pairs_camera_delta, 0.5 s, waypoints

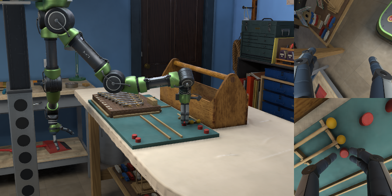R 190 110 1804, 0 98 18, -5 18 -98, 30, tips 0 -24 145, 12 23 146, -12 23 147. L -572 296 2459, 49 77 41, -52 64 -57, 126, tips 0 75 145, 12 -74 147, -12 -74 147. Base. Camera 1528, 0 -97 -23

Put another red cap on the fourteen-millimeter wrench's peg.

R: position x=+0 y=+10 z=+3 rotation rx=+0.0 ry=+0.0 rz=-0.1 grip=-27 thumb thumb_x=+0 thumb_y=+10 thumb_z=+0 index index_x=+0 index_y=-8 index_z=+0 middle middle_x=+0 middle_y=-10 middle_z=-1 | L: position x=+0 y=+0 z=+0 rotation rx=-0.1 ry=+0.0 rz=+0.0 | base forward=+0 left=+0 turn_left=+0.0
